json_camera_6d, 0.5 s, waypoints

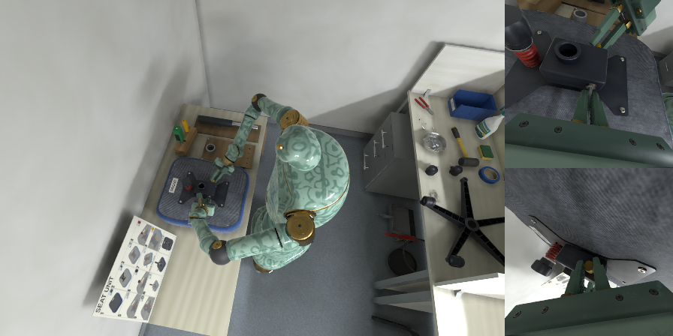R -215 64 1558, -60 76 26, 75 42 51, 17. L -239 176 1501, 9 -29 95, 98 18 -4, 7. Base. Camera 1517, 4 -47 -88
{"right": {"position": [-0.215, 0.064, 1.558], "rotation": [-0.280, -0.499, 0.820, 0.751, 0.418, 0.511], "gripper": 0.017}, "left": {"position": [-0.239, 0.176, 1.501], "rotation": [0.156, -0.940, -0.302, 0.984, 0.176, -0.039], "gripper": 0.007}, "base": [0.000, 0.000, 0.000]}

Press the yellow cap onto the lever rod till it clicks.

{"right": {"position": [-0.219, 0.076, 1.554], "rotation": [-0.291, -0.477, 0.829, 0.750, 0.425, 0.507], "gripper": 0.000}, "left": {"position": [-0.237, 0.168, 1.509], "rotation": [0.153, -0.932, -0.329, 0.984, 0.175, -0.039], "gripper": 0.000}, "base": [0.000, 0.000, -0.001]}
